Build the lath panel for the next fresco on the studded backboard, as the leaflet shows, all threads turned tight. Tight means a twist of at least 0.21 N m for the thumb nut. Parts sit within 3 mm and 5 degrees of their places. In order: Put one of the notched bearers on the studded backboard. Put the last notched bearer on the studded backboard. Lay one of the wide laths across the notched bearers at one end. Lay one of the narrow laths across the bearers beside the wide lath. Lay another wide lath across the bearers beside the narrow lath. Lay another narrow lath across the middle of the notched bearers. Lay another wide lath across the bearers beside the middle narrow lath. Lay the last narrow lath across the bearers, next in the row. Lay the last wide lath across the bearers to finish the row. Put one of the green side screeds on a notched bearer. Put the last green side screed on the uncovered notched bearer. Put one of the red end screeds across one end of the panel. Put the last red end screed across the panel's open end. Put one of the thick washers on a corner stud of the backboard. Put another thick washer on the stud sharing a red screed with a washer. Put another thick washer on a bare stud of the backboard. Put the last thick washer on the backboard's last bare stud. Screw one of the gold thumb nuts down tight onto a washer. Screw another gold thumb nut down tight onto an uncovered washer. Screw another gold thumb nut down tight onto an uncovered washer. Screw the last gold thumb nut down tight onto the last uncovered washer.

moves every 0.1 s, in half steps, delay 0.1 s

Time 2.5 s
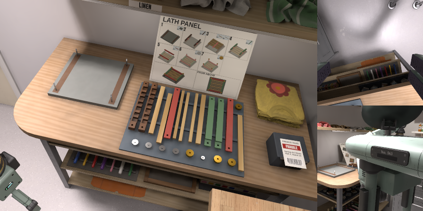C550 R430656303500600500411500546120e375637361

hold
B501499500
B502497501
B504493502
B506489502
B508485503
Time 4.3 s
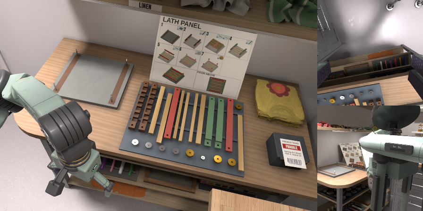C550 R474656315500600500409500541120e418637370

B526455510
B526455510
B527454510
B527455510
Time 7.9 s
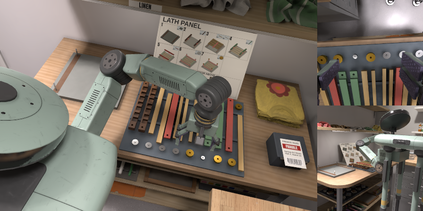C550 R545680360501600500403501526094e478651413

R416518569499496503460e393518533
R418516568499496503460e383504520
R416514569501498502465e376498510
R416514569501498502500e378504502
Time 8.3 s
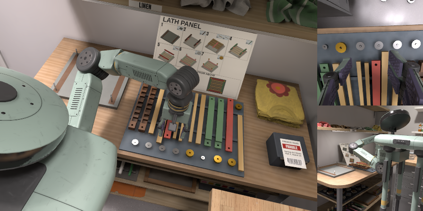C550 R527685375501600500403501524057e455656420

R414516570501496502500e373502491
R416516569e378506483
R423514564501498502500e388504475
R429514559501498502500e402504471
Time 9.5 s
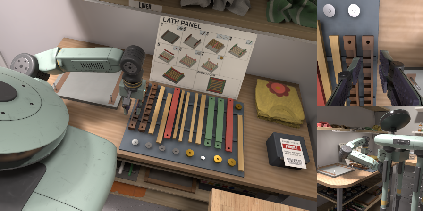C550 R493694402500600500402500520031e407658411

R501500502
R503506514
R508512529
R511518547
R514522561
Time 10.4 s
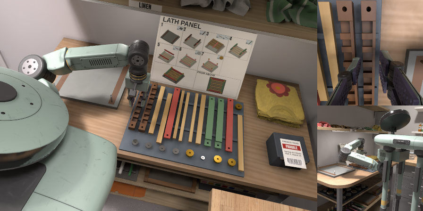C550 R497701419500600499402500520031e410663415

R505538522
R502528510
R501516502
hold
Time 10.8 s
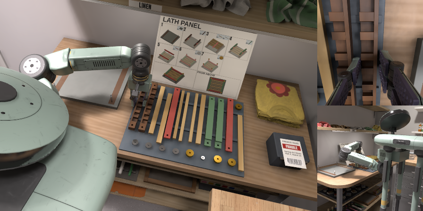C550 R499710425500600500402500520031e410663415

hold
hold
R500500500500498500483
R502498499
hold
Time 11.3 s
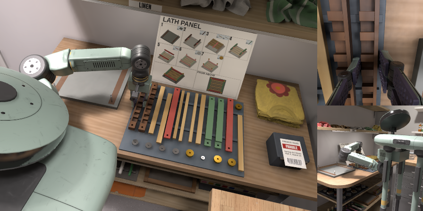C550 R499710425500600500402500520029e410663415

hold
R501500502
hold
R500500500
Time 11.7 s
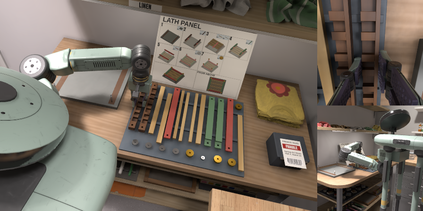C550 R499710425500600500402500520026e410663415

hold
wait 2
R500484500
R500468500
R500456500500490500500
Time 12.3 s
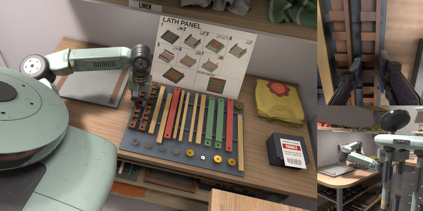C550 R499709425500600500402500520026e411663415

R498450501500476500500
R493444505500460500500
R488446507500450500500
R476460514500444500500
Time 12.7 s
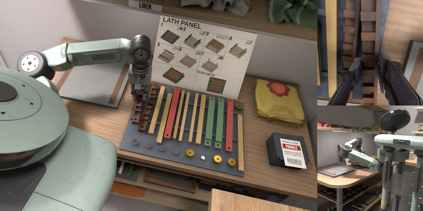C550 R498699425500600500400500503026e411656412

R463476521500440500500
R458490528500438500500
R458498528500440500500e470494480
R459500527500442500500e474510489
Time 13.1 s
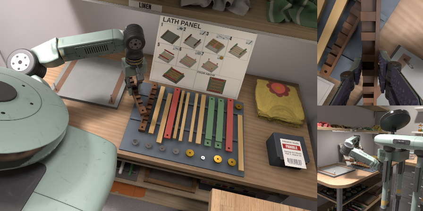C550 R491693430500600500410500456026e405650406

R459500526501440502500e474504485
R459500526501440502500
R460498525500438500500
R463498526500440500500e479500485
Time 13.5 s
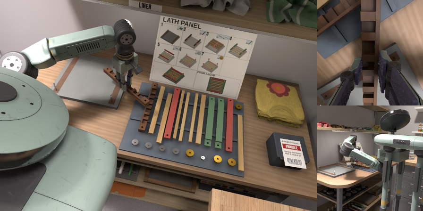C550 R482693436500600500438500421026e399650402

R464500528500440500500e483514496
R468502533500440500500
R473500535501440502500
R482498540501440502500
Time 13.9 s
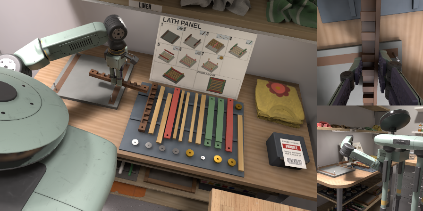C550 R474693442500600500479500402026e397650400

R490498543502440499500e507510512
R497500545502440499500e513516521
R504502546500440500500
R511500543501442502500
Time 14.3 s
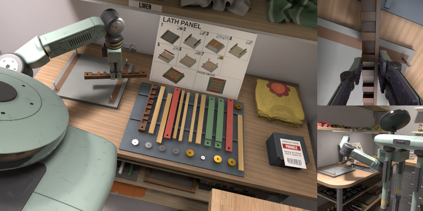C550 R473693452500600500523500403026e400651403

R516498545503440501500e532500519
R521500546502440499500e533514528
R524502544502440499500e537508526
R526500543502442499500e538494519
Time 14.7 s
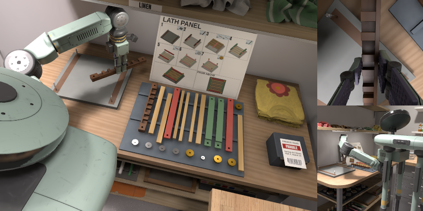C550 R476693461500600499563500422026e408651408

R527498545502442499500
R527500545500442500500
R526500543500448500500
R522498538502456499500
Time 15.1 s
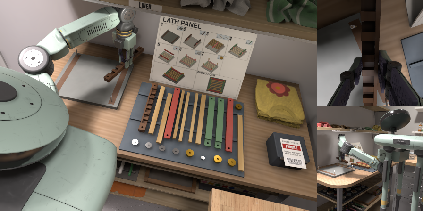C550 R482693471500600499590500456026e418650412

R517498532503466501500
R514500524503476501500
R511500517502484499500
R506500508502492499500
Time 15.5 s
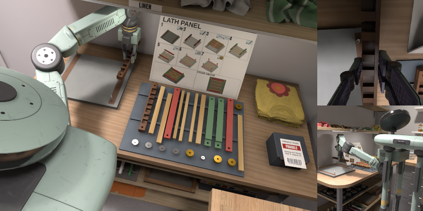C550 R486693477499600500598501478026e424650414

R501500502500496500500
R500500500
hold
R499500498
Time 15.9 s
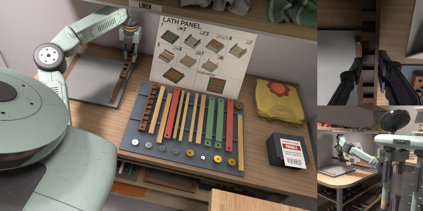C550 R486693478500600500598500481026e424650414

R495500487
R488500475
R480500461e454510488
R472502449e442516485
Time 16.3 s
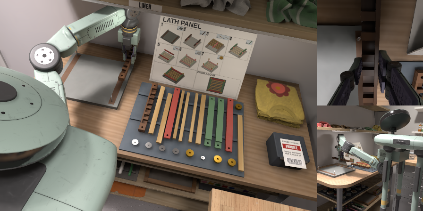C550 R484693474500600501598501481026e421649413

R469504439
R467504436
R472506442
R477512453
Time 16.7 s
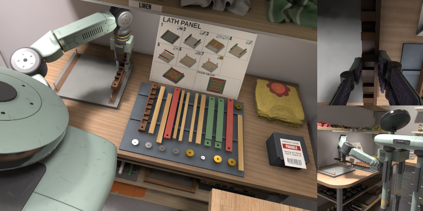C550 R478694461500600501598501481026e409650408

R486514471
R493514483
R498510494
R499504498
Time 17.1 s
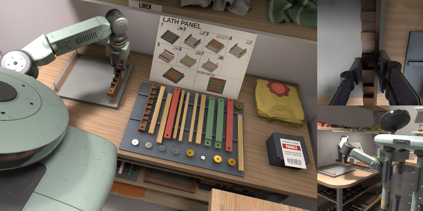C550 R475697456500600500598500481026e402651404

hold
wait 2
R501502502
R501506502
R500510500
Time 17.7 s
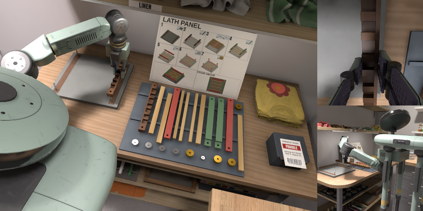C550 R475697456500600500598500481026e402651405

R499510498
R500510500
R500512500
R500512500
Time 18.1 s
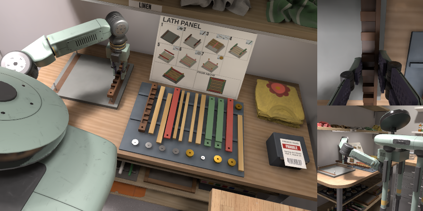C550 R475699456500600500598500481026e402652405

R500512500
R500510500
hold
R500504500
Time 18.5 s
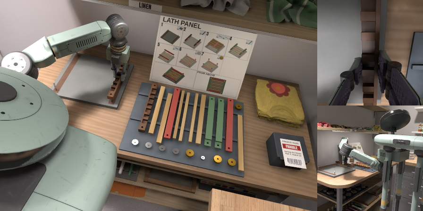C550 R475701456500600500598500481026e402653405

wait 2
R500502500
R500498500
R500494500
hold
R499500498
R499506498
R499508498
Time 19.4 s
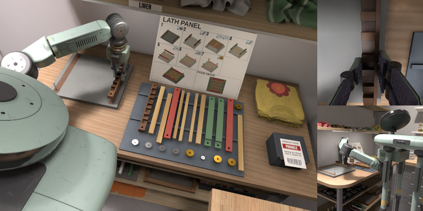C550 R475701456500600500598500481026e401652405

hold
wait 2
R499498498
R500494500
hold
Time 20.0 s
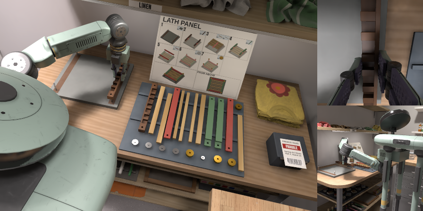C550 R475701456500600501598500481026e401652405

R501498502
R502506504
R502508504
R502506499
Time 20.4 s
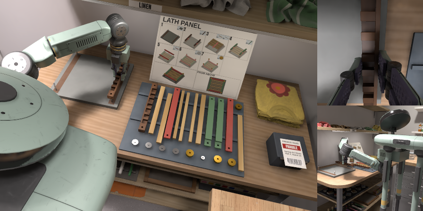C550 R475701456500600500598500481026e402652405

hold
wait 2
R499498498
R497498499
hold
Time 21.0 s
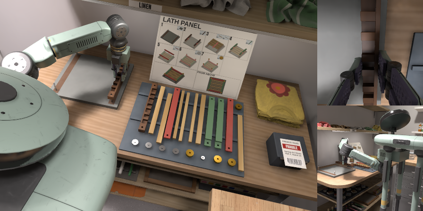C550 R475702456500600500598500481026e402653405

R499500503
hold
hold
hold
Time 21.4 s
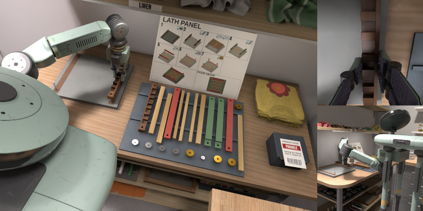C550 R475702456500600500598500481026e402653405

R502500499
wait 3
R500502500
R500506500
R499510498
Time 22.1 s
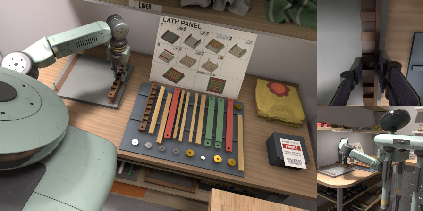C550 R475702456500600500598500481026e402653405

R499512498
R500512500
R500510500
R500510500
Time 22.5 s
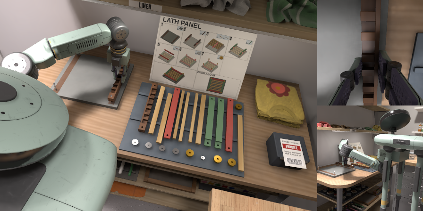C550 R475704456500600500598500481026e401654405

R500512500
R500512500
R499512498
R499510498
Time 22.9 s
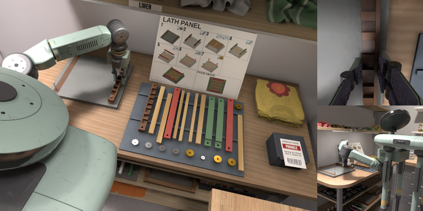C550 R475707456500600500598500481026e401655406

R500510500
R500512500
R499512498
hold
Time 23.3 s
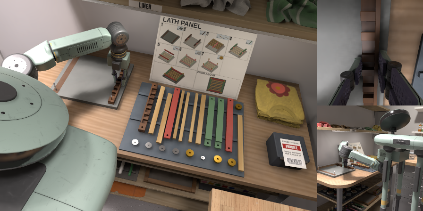C550 R475709456500600500598500481026e400656406

R500500500
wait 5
R500500500500500500510
R500500500500500500508
hold
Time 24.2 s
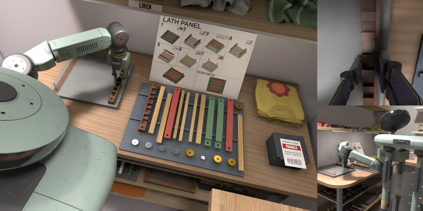C550 R475709456500600500598500481028e400656406

hold
hold
hold
hold
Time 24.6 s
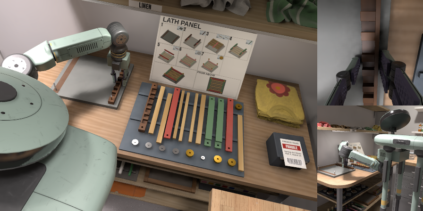C550 R475709456500600500598500481034e400656406

hold
R511494495
R527490493
R547482487
R567476484499500498496e542496524
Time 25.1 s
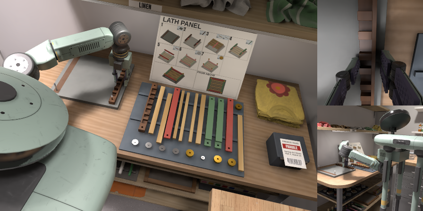C550 R478708455499600500598501481035e402655407

R586470478e555496529
R596466476499502498500e565488527
R594464477e573482524
R588468477e569486521
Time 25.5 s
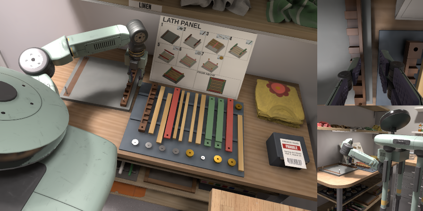C550 R498701450500600500598500480031e417652413

R576474480e562506524
R560478484e550514521
R543486489e536508513
R527490493
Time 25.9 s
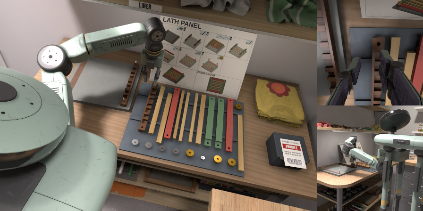C550 R511696447500600500598500480031e427653417

R514494497
hold
hold
R497506486
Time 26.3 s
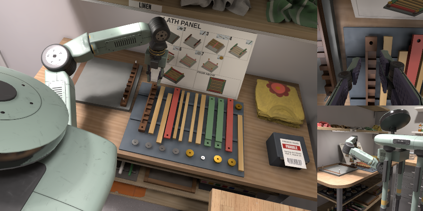C550 R513695446500600500598500480031e430653417

R494510470
R489514453
R487518436
R485528426
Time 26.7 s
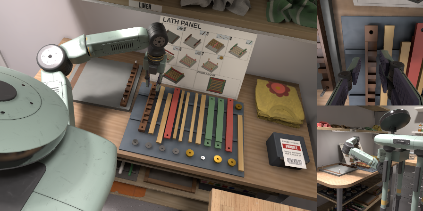C550 R512698438500600500598500480031e427652417

R484534424
R486542439
R490544461
R496538480
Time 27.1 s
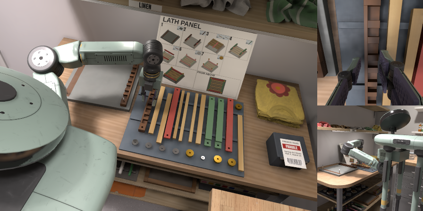C550 R509707424500600500598500480031e419654415

R499528492
R501514497
hold
hold
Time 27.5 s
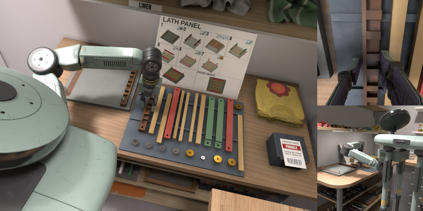C550 R509710422500600500598500480031e419655415

hold
R500500500500500500483
R502500499
hold
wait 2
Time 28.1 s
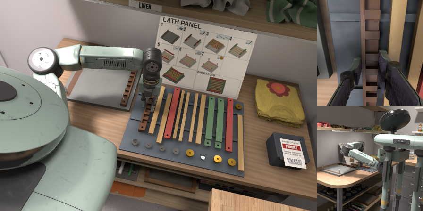C550 R509710422500600500598500480026e419655415

hold
hold
R500486500
R500470500
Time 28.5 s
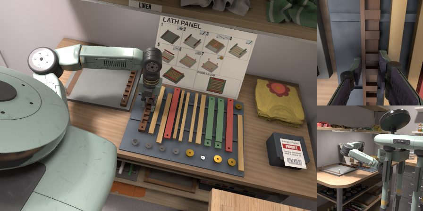C550 R509710422500600500598500480026e419655415

R497452503
R490440508
R470436523
R451442539
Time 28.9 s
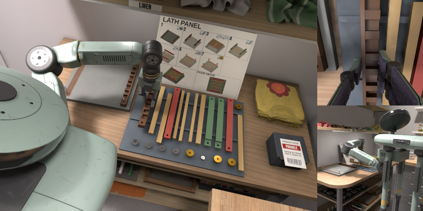C550 R508701423500600500598500480025e419651414

R434464555e457510485
R422484562
R417496566
R415500567
